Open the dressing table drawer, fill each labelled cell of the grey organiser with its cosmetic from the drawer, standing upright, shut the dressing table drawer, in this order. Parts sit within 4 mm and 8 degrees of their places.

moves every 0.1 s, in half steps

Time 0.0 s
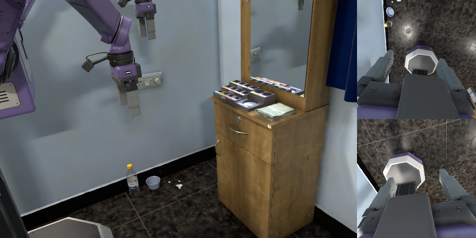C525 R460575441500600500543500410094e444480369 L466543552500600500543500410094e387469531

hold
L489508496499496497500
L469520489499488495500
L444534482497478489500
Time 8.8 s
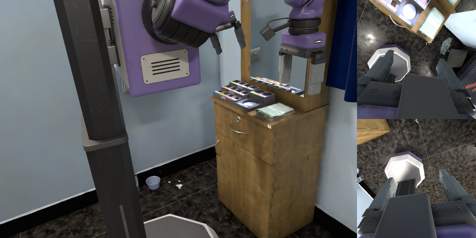C525 R570563421500600500532500405094e547468351 L546558522530595497575475439094e470450544

E512505
E539515
E573529
E601539
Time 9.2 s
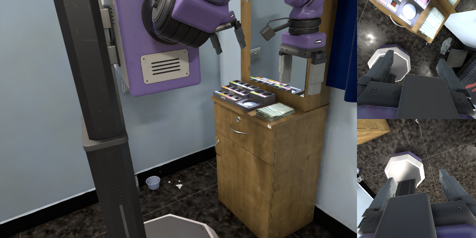C525 R570563421500600500532500405094e547468351 L546558522530595497575475439094e470450544

E611544
E600539
E570528
hold
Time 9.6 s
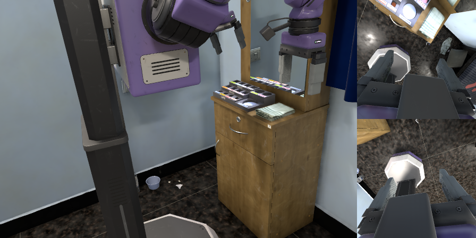C525 R570563421500600500532500405094e547468351 L546558522530595497575475439094e470450544

hold
hold
hold
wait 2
L498526504
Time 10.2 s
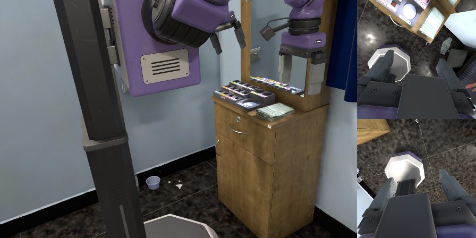C525 R570563421500600500532500405094e547468351 L546558522530595497575475439094e470450544

L497552507500498500500
L496578512498492497500
L499584513497486492500
L496586512496480491460
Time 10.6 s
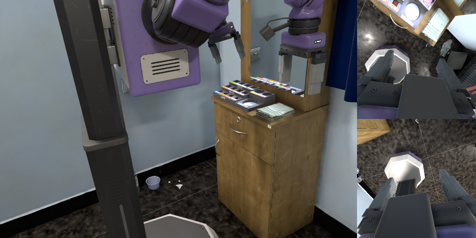C525 R570563421500600500532500405094e547468351 L546569524532595498577473442094e482448537

L497578509495478489460e643506305
L497572509494474487460e633538323
L500572512495472484466e616564377
L504584517494466480500e610584438
